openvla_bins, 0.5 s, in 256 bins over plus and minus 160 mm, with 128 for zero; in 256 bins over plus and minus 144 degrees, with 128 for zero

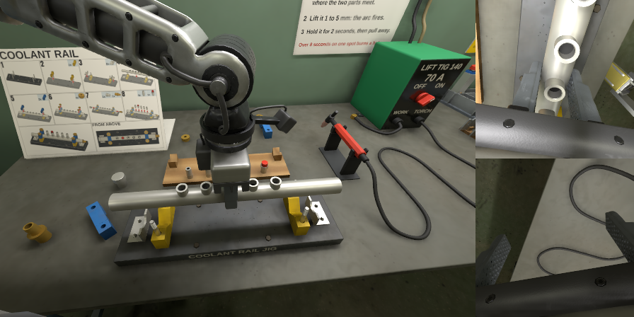R 399 38 234, 7 69 72, -66 -51 55, 110. L -13 62 347, 0 74 68, 9 67 -73, 30. Base. Head 14 42. Camera 402, 0 -74 -68

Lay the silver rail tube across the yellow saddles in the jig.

128 128 128 128 128 128 255 129 151 149 128 128 128 45 128 128 128 128 128
